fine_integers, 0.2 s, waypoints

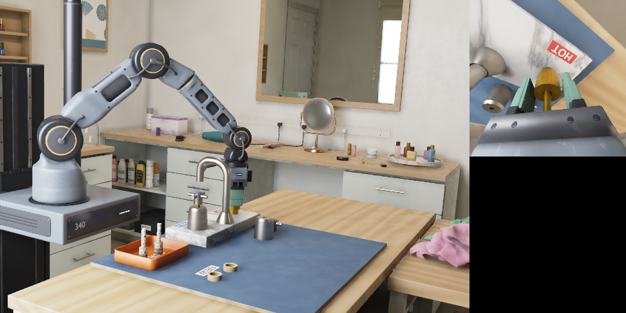R 386 378 84, 0 0 -100, -66 75 0, 48. Base. Camera 1169 -1075 470, -47 87 -15, 87 48 5
38613,37772,8385,-11035,29400,-46,4753,0,0,0

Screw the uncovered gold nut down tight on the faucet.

38614,37783,8452,-6625,30696,-65,0,-3,0,7
